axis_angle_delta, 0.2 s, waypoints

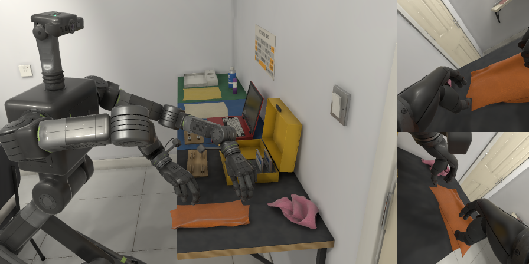R 454 -56 42, 23 -15 -96, 81 -51 28, 36, tips 15 22 124, 23 73 126, 6 73 126, -10 40 66, -21 39 59. L 628 -18 44, 16 -26 -95, -52 80 -31, 36, tips 15 -21 124, 24 -73 125, 6 -72 125, -10 -40 66, -21 -39 59. Base. Camera 677 -969 713, -18 89 -41, 98 17 -5

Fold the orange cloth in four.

right gripper: 3.6; thumb: 0.0 0.0 0.0; index: 0.0 0.0 0.0; middle: 0.0 0.0 0.0; ring: 0.0 0.0 0.0; little: 0.0 0.0 0.0
left position: 0.0 -0.1 0.0; thumb: 0.0 0.1 0.0; index: 0.0 0.1 0.0; middle: 0.0 0.1 0.0; ring: 0.0 0.0 0.0; little: 0.1 0.0 -0.1
base: 0.0 0.0 0.0
